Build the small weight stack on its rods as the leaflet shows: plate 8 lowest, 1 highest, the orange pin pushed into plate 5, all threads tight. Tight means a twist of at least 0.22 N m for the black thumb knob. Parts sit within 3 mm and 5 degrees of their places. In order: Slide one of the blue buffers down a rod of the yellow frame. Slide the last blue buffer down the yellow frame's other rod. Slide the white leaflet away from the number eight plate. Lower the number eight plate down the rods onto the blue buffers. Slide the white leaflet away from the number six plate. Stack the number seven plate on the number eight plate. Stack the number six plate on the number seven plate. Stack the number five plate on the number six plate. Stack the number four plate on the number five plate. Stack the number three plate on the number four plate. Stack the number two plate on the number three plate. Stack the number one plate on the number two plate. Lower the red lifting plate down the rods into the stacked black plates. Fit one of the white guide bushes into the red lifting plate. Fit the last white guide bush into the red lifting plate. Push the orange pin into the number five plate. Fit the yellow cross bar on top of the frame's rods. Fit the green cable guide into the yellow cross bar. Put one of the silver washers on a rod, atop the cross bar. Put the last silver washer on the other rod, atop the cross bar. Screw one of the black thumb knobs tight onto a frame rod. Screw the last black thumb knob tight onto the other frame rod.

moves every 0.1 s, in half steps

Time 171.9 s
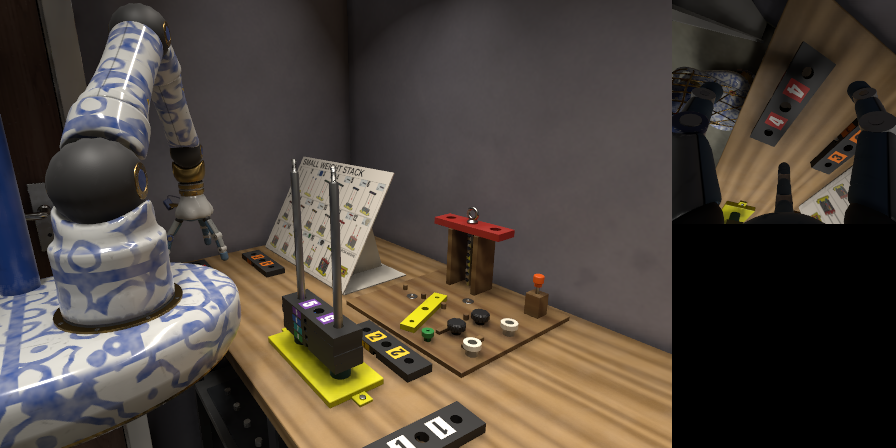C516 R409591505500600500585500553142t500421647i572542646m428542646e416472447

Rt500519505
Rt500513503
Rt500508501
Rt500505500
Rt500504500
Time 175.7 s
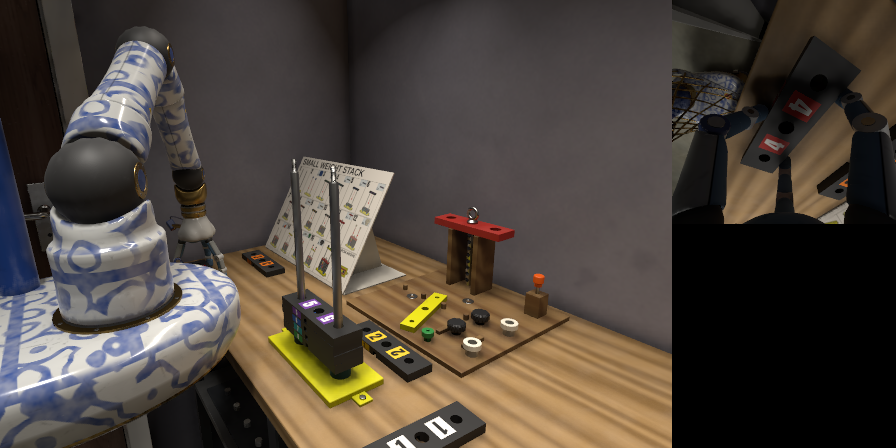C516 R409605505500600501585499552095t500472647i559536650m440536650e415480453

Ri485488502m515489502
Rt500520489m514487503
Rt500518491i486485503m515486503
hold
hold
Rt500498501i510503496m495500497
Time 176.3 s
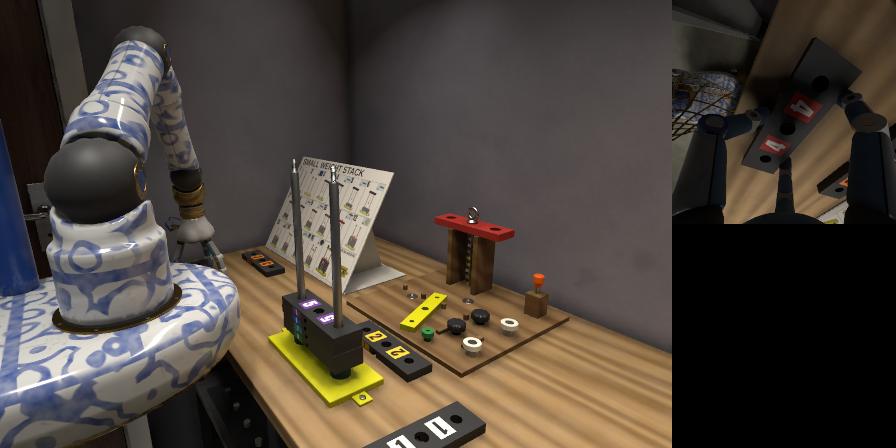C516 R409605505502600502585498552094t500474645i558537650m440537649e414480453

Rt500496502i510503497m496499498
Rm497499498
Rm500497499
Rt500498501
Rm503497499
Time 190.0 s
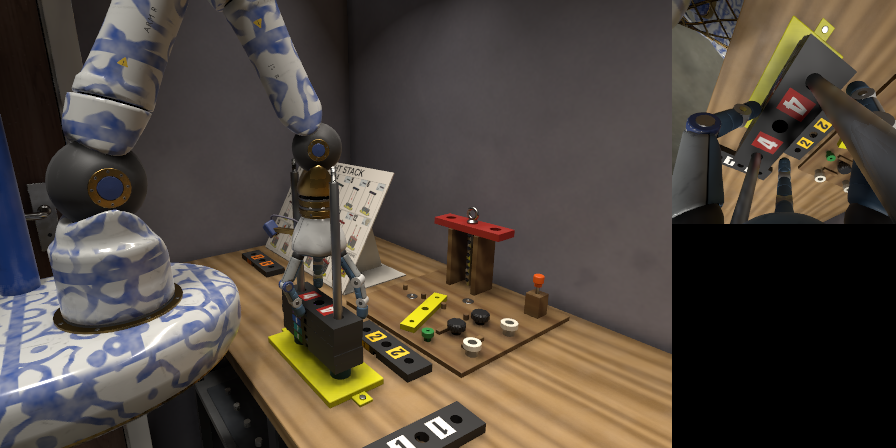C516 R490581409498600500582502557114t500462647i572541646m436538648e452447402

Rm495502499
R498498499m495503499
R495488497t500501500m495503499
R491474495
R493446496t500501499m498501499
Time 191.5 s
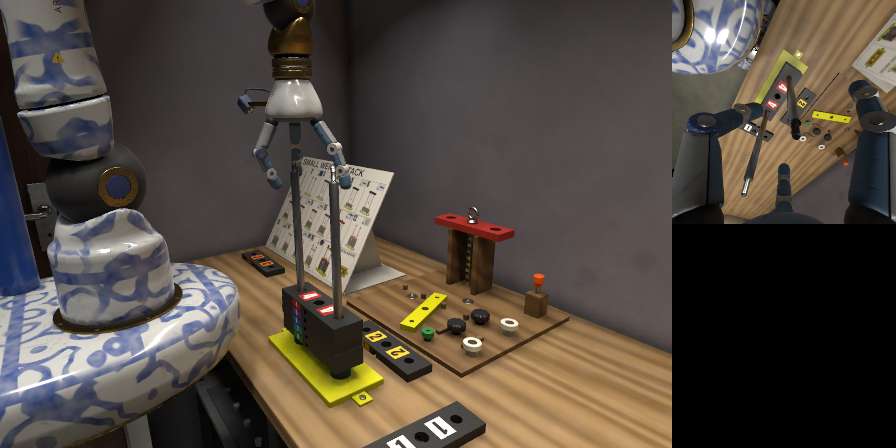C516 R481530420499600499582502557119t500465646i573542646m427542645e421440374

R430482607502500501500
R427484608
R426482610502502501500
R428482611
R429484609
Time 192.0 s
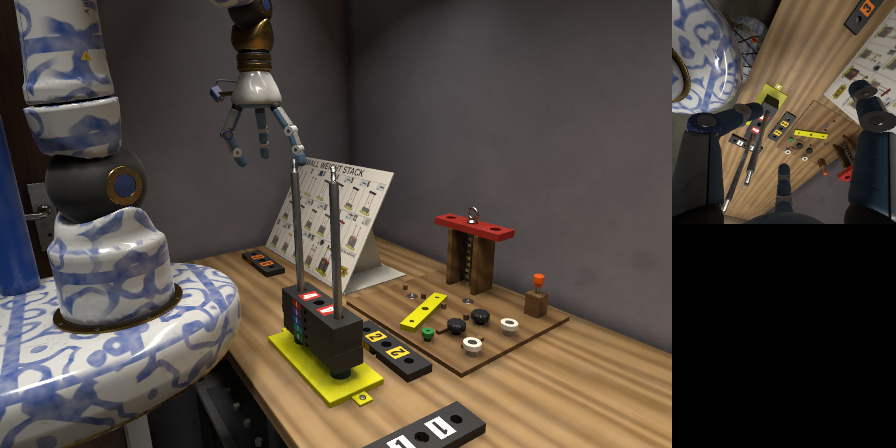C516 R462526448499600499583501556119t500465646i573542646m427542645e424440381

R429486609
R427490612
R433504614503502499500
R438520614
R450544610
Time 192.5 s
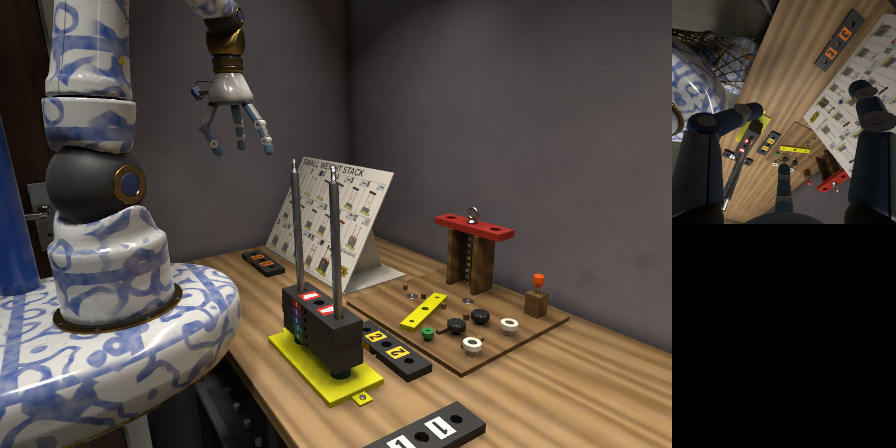C516 R444525477500600499583501555119t500465646i573542646m427542645e429442401

R464566605
R481586594
R493600580504502500500
R503610568
R509616562
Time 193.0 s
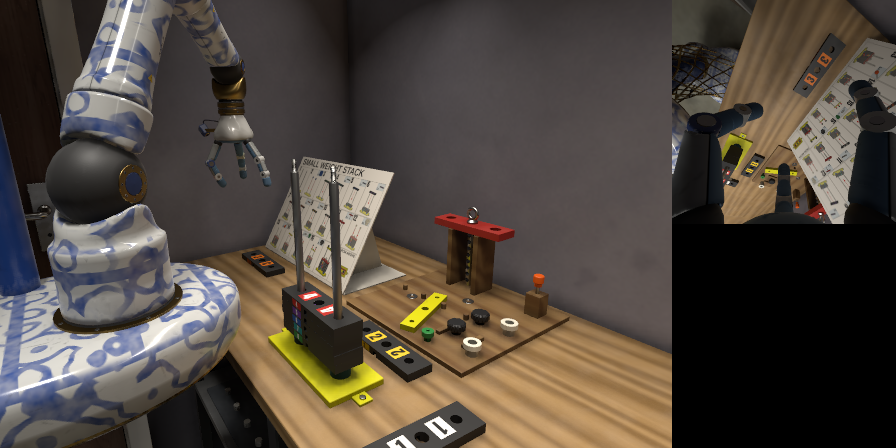C516 R439548500500600499584501555120t500465646i573542646m427542645e435453426

R510618560503500499500
R511618558
R512616557503502499500
R512610554
R511598547
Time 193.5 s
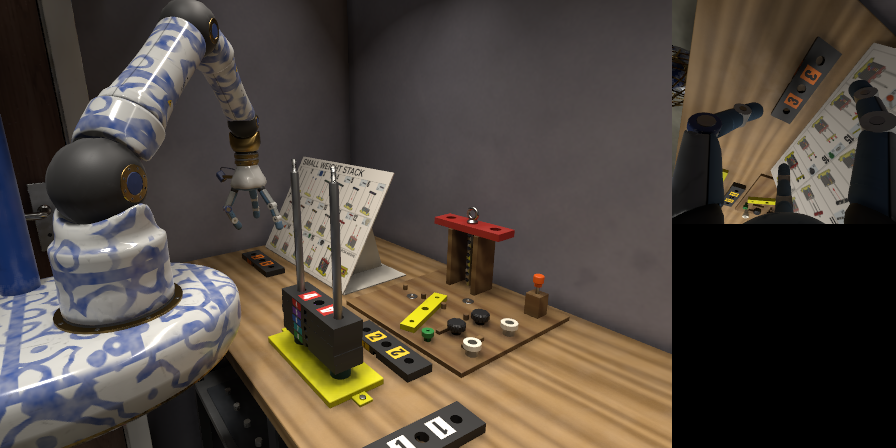C516 R442578516500600499584501554120t500465646i573542646m427542645e438473447

R509578538
R506552525
R502532515
R500516507
R501506503501500498500
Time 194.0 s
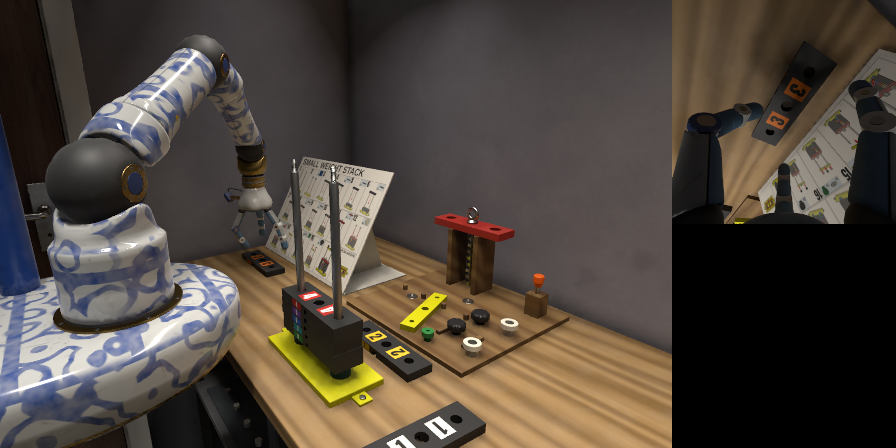C516 R444591522500600500584500554120t500465646i573542646m427542645e439484454

hold
hold
Rt500490501
Rt500475503i499500501m501499501
Rt500468502i499499501
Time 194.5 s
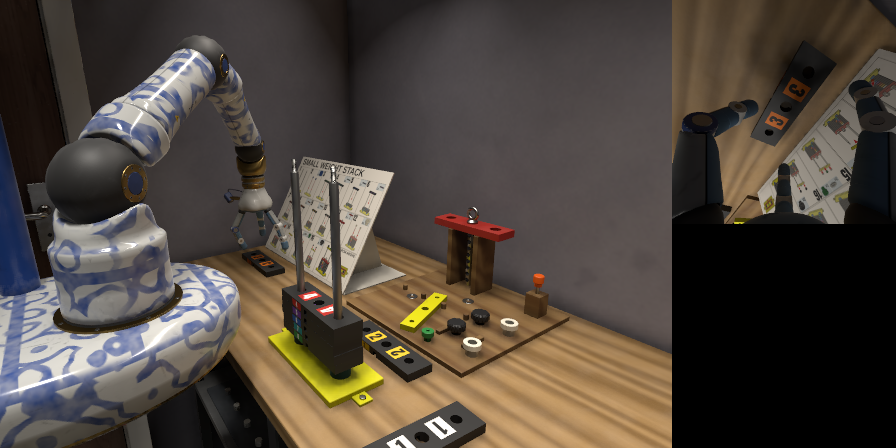C516 R444591522500600500584500554127t500453648i573542646m427542646e439484454

Rt500471500i498499501
Rt500480499m501499501
Rt500488498
Rt500494499m501500500
Rt500496499
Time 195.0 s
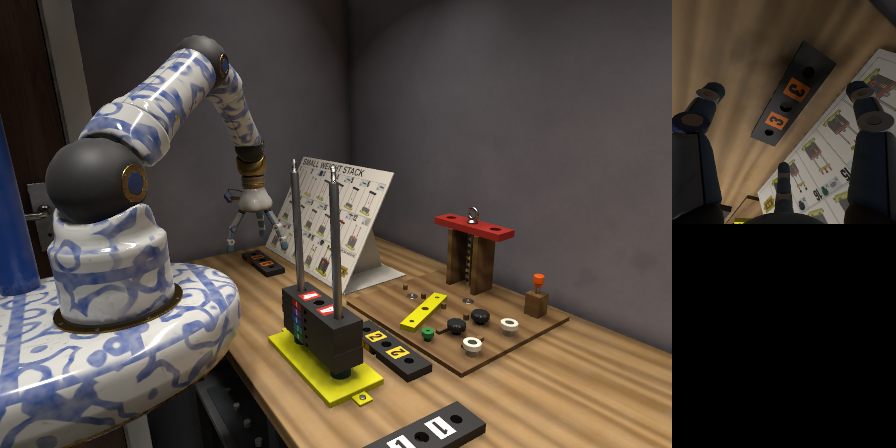C516 R444591522500600500584500554142t500420647i571541647m429541647e439484454

hold
Rt500501499i502501499m498501499
Rt500509503
Rt500518505
Rt500518505
Rt500513503
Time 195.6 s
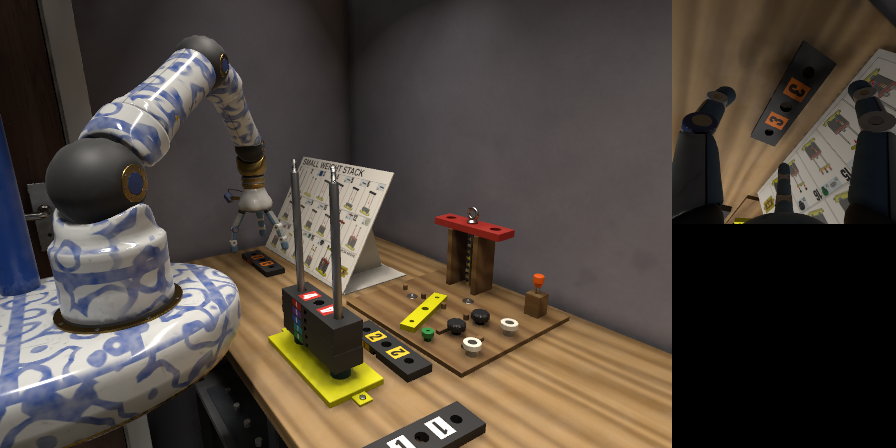C516 R444591522500600500584500554139t500434651i573542646m428542646e439484454

Rt500508501
Rt500505500
Rt500504500
Rt500504500
Rt500504499
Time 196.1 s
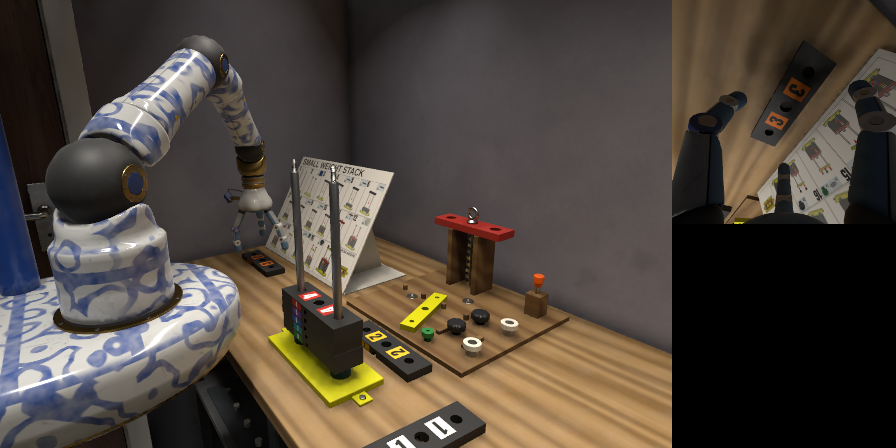C516 R444591522500600500584500554133t500444652i573542646m428542646e439484454

Rt500504499
Rt500504499
Rt500505499
R500500500t500505499
R500510500t500505499
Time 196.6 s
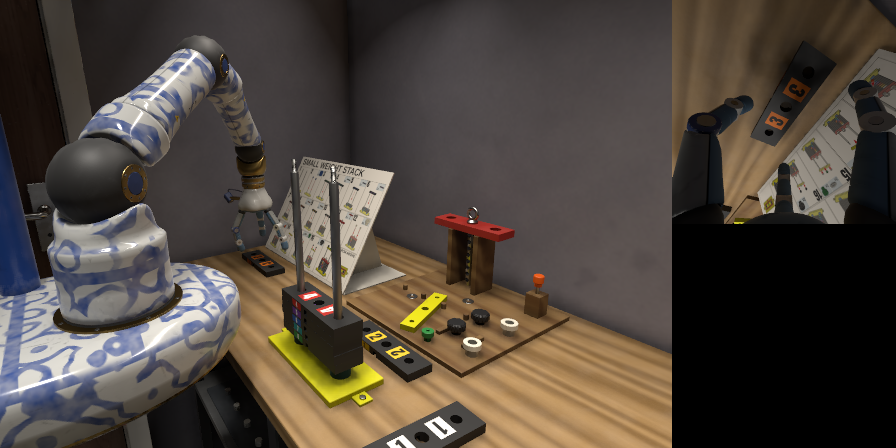C516 R444592522500600500584500554127t500453650i573542646m428542646e439484454

R500522500t500505499
R500538500t500505499
R503548499502500501500t500504498
R503546499t500504498
R501538498t500504498
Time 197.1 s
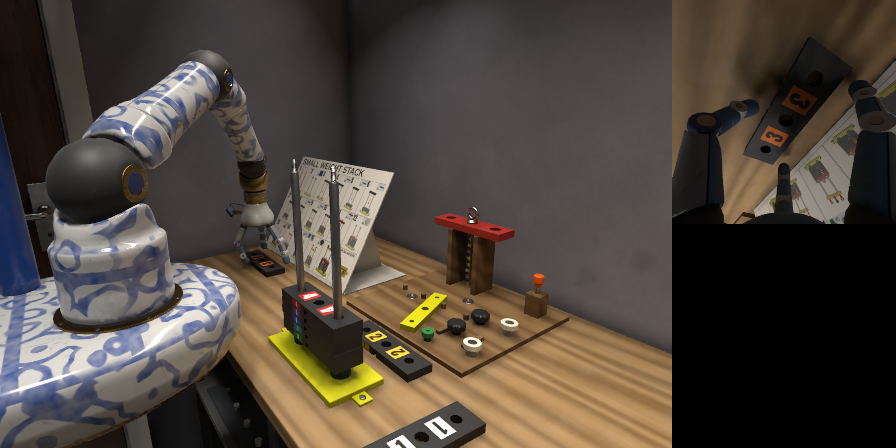C516 R444602522500600500585500553122t500460648i573542646m428542646e440490457

R500528500500500500500t500505498
R500520500t500505498
hold
R500504500t500504498
Rt500504497
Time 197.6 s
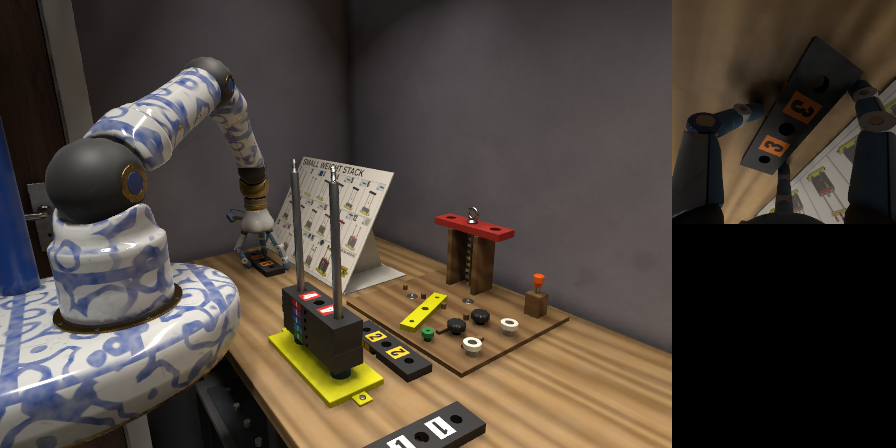C516 R444606522500600500585500553118t500466645i573542646m428542646e440493458

Rt500504497
Rt500503498
Rt500498501
Rt500496503m499501500
R500502500t500495503m498502499
R500504500
Rm501500500
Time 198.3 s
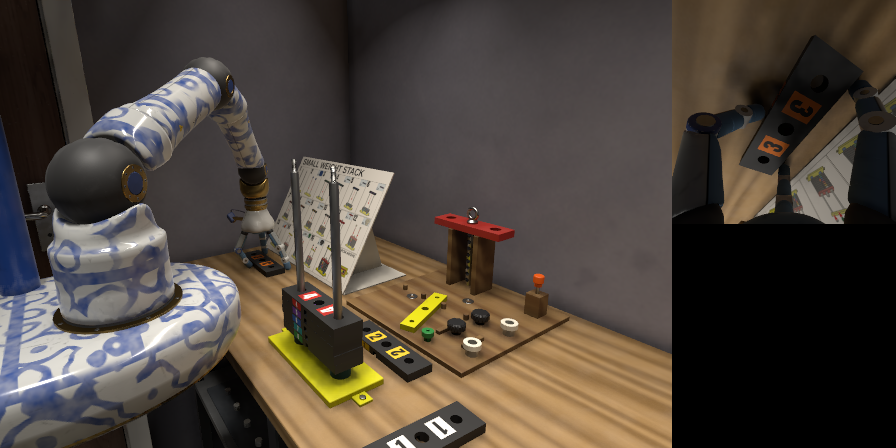C516 R444606522500600500585500553119t500467644i573542646m426543645e440493458

hold
Rt500499501
Rt500500499
Rt500499500i497499500m503498500
Rt500498501i484491506m515491506
Rt500510502m515491505
Rt500506505i484491505m515490505
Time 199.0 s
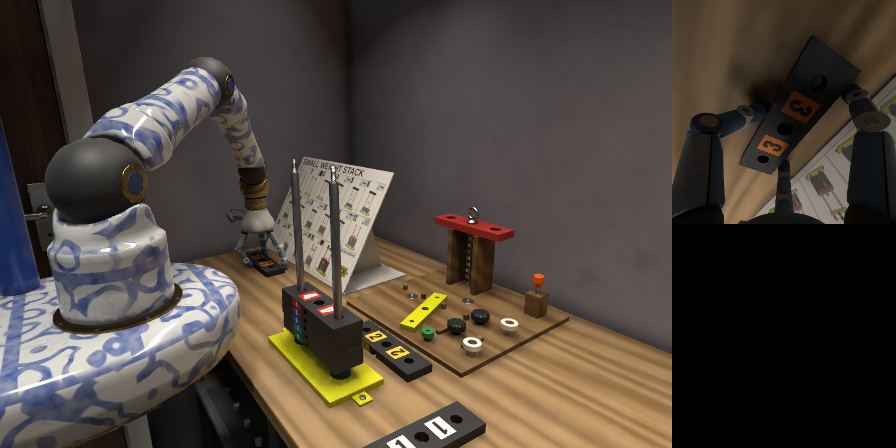C516 R444605522500600501585500553104t500470646i565537649m435538648e440493458

Rt500518495i484491504m516490504
Rt500525486i484490503m516490503
Rt500524486i485489503m515489503
Ri485487503m515488503
Rt500520490i486486503m515486503
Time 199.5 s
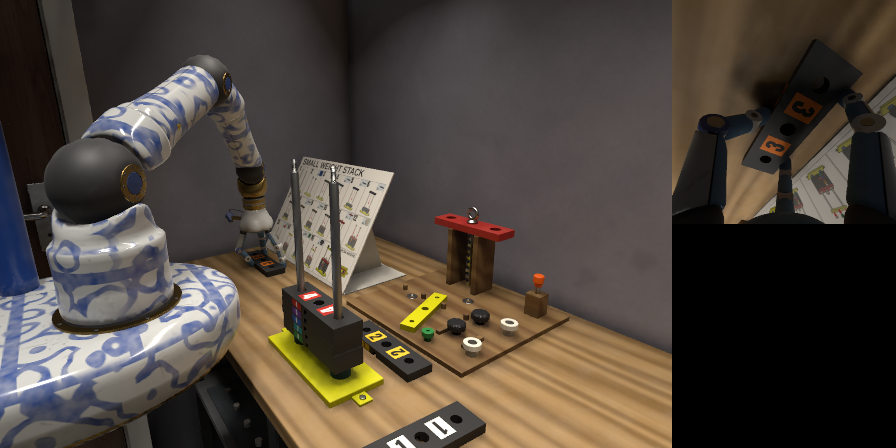C516 R444605522501600501584498554095t500475644i560538650m439538649e439492458

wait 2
Rt500495502i510503496m497499497
hold
Rm498499498
Rm501497499
Rt500498501m503497500
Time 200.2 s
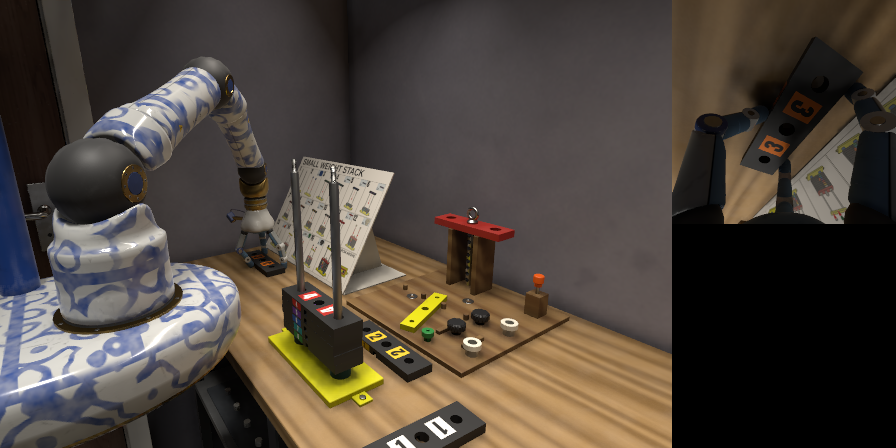C516 R444605522500600500584500554104t500472645i569540646m438537647e440493458

Rm504496500
Rm504496500
Rm504496500
Rm505496500
Rm505495501
Rm505495501
Rm505494501
hold
Ri499499501m501497501
Rt500508498i485491505m514490502
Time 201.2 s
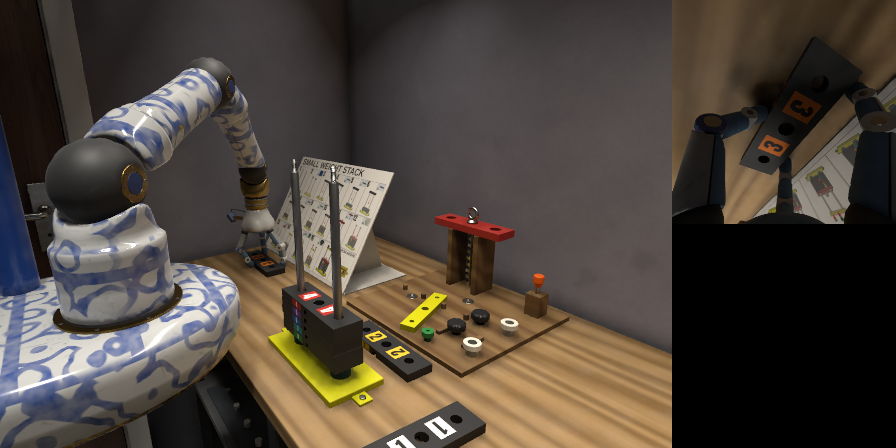C516 R444605522499600500584500554102t500471646i570540646m443536646e440493458

Rt500517494i471483506m527481500
Rt500524490i463478503m538475496
Rt500524489i467480502m532476496
Rt500528487i471479499m522475496
Rt500529486i475478499m510475497
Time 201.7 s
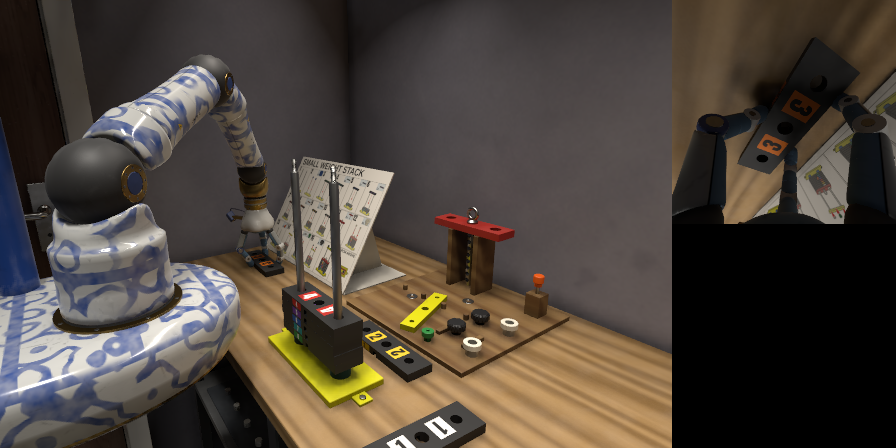C516 R444605523500600502584499554078t500472646i553535650m464533647e440492458

Rt500526488i479477499m508474497
Ri484476499m508472496
Ri485476499m507471496
Ri486476499m506470496
Ri487476499m505470496
Ri488476499m504470496
Ri490476499m503469496
Rm502469496
Ri492476499m501469496
hold
Ri493474500m500470497
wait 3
R497508493
R497506493
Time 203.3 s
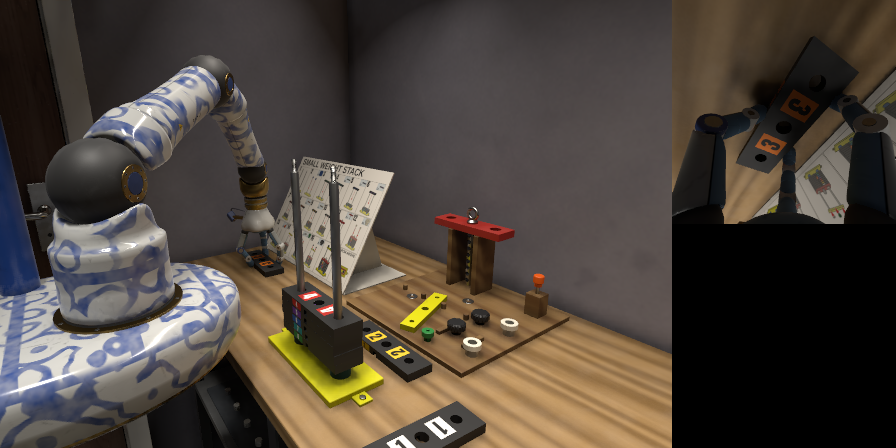C516 R444605523500600502585499553077t500470646i551533650m462530647e440492458

R497502493
R497498493
R499492495
R498486496i494474499m501473497
R498474499
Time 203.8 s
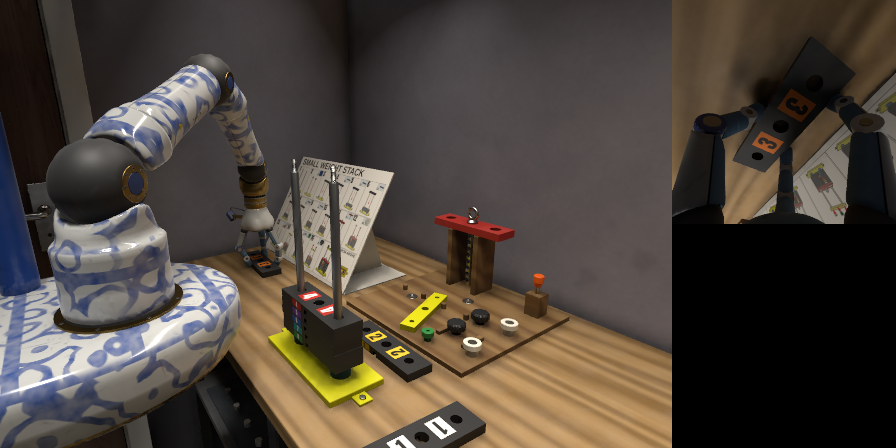C516 R444604522500600500585500553076t500467647i549531650m461526648e440491458

R500466500
R500474500
R501482498
hold
hold
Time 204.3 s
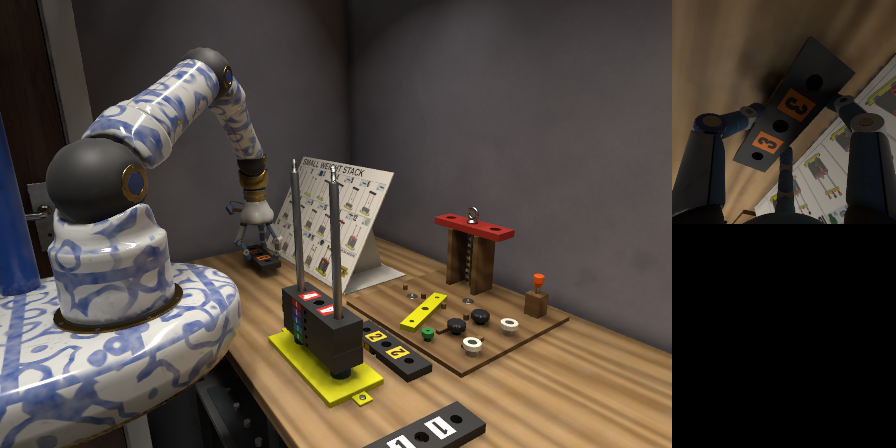C516 R444600522500600500585500553076t500467648i549531650m461526648e440489457

R503484490
R510472480
R518454462
R525438447
R532422435
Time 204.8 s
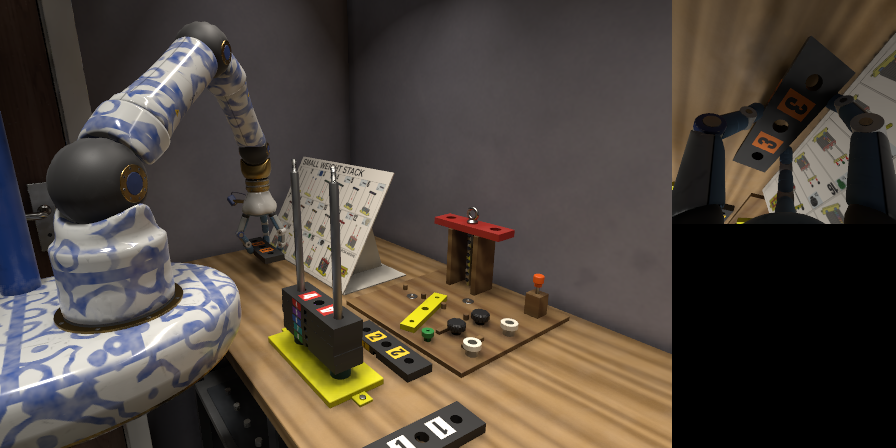C516 R448590513500600501584500554076t500467648i549531650m461526648e441479451

R536414426
R536410421
R536410421
R537412424
R538410422
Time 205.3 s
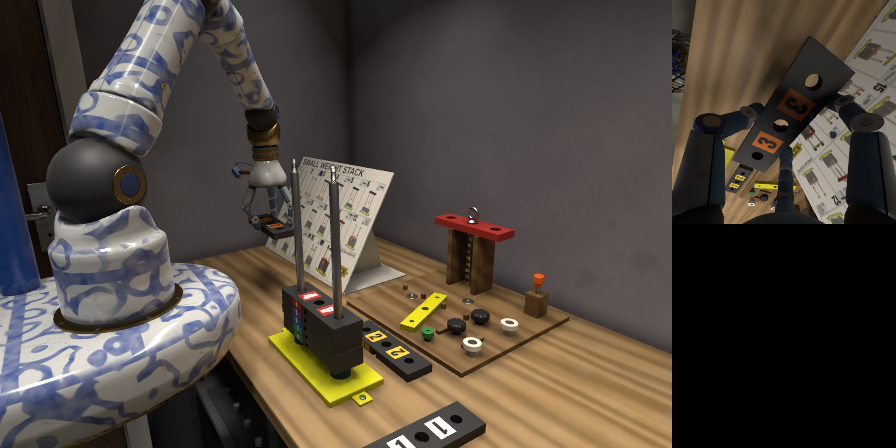C516 R458568493500600501584499554076t500467648i549531650m461526648e444458431

R537412424
R538410422
R538410422
R537412424
R535412423
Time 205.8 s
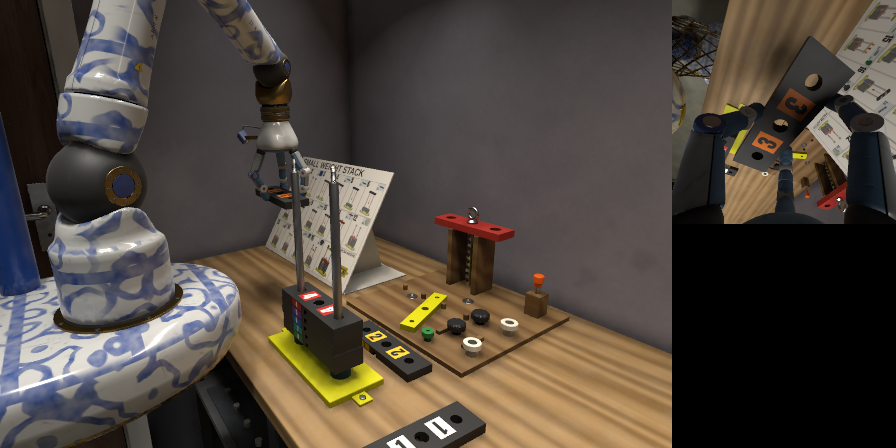C516 R468548475500600501584499554076t500467648i549530650m461526648e440446409

R538410422
R538414422
R539416421
R539422416
R542428411
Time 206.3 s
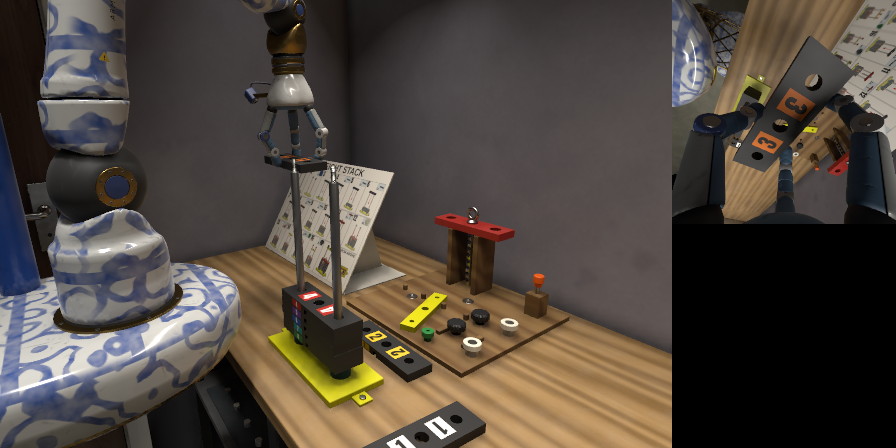C516 R479525451500600501584499554076t500466648i549530650m461526648e431440391

R547438407
R548448405
R548460403
R545468406
R540478419
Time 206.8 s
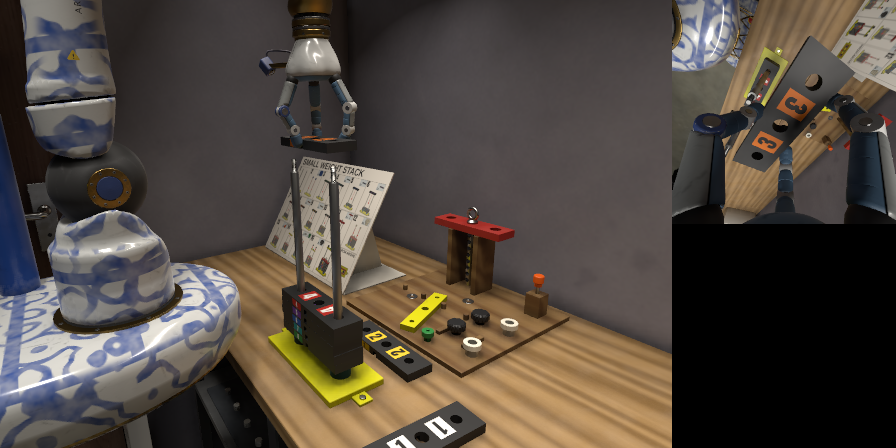C516 R491515427500600501584500554076t500466648i549530650m461526648e425440382

R532486435
R522492457
R513494475i496476498
R506494487
hold
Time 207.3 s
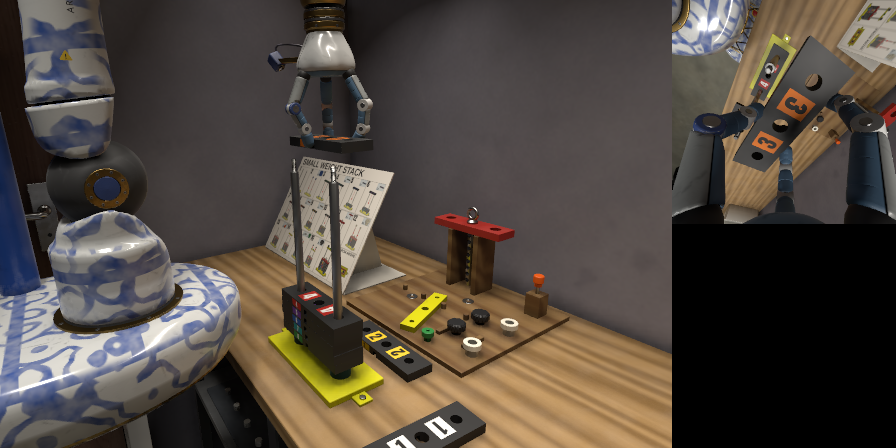C516 R495515418500600500584500554076t500466648i549530650m461526648e424440380

hold
hold
R494494491
R486494480499498502500
R478496468499496502500
R473498460501494503500
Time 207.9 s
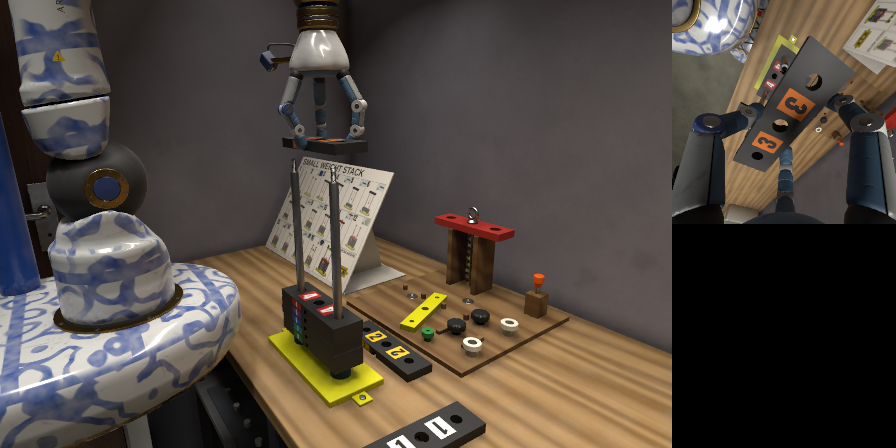C516 R492515413499600500583501555076t500466648i549530650m461526648e422440378

R477506465501494503500
R486516477499496502500
R494522491
R497524498
R498522499
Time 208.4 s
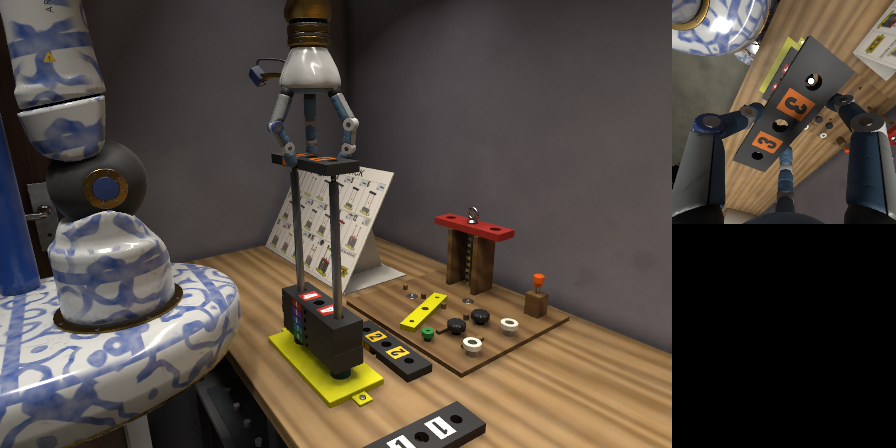C516 R489522409498600500582502557076t500466648i549530650m461526648e419440376

R500518500
R500510500
R502504501
R501500498
R499498497
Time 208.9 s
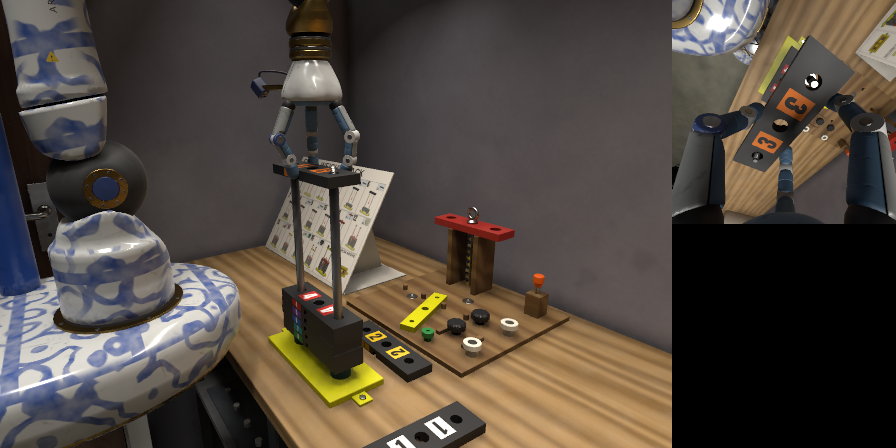C516 R490525409498600500582502557076t500466648i549530650m461526648e420440377

R497496498
R496498500
R496498502
R501498503
R502498501
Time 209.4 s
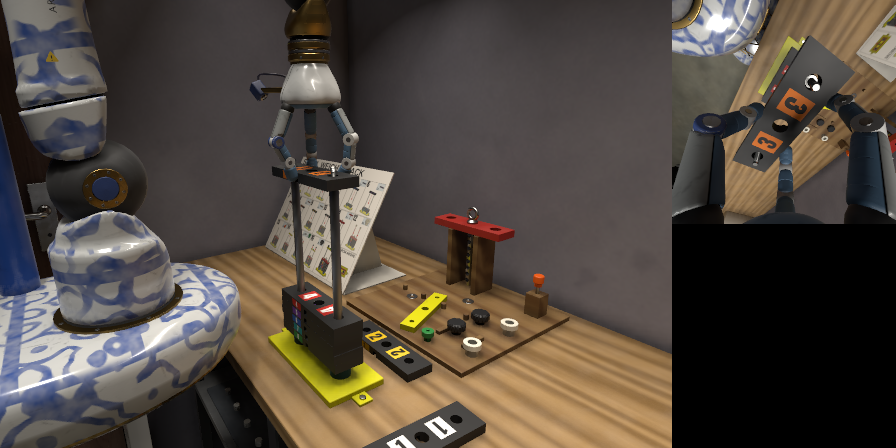C516 R489526409498600500582502557076t500466648i549530650m461526648e420440376

R501500498
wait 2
R500494500
hold
R500496500
R500508500
R500526500
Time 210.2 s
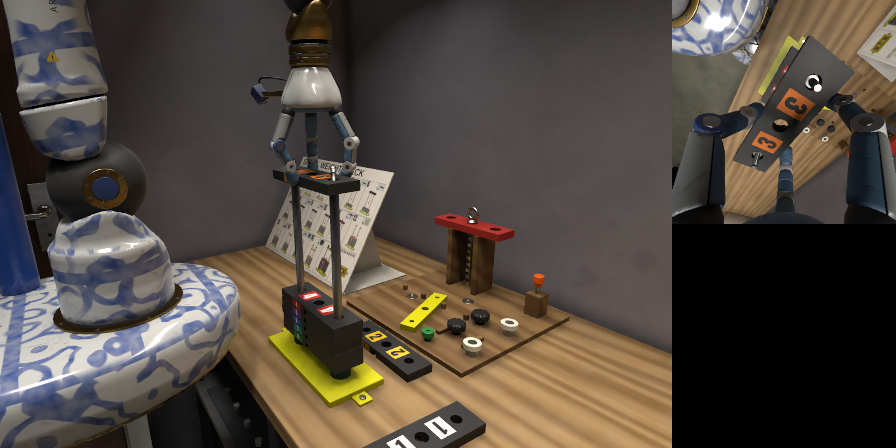C516 R490528409498600500582501557076t500466648i549530650m461526648e420440377

R498556499
R498582499
R500600500
R500608500
R498608499
